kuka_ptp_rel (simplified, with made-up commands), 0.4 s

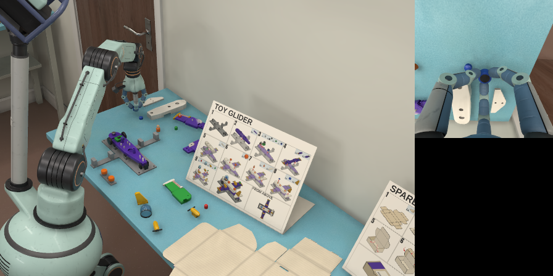R joints -40 42 66 -8 64 -21, 463 400 44, 0 0 -100, 43 90 0, 18, tips 0 -15 146, 16 9 146, -16 10 146. Torso joints 157. Base. Camera -536 -1372 1300, 50 65 -57, 79 -61 0

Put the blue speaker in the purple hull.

PTP_REL {A1 2.63, A2 -15.27, A3 25.12, A4 -0.56, A5 -10.04, A6 -29.40}
GRIP(3.5)
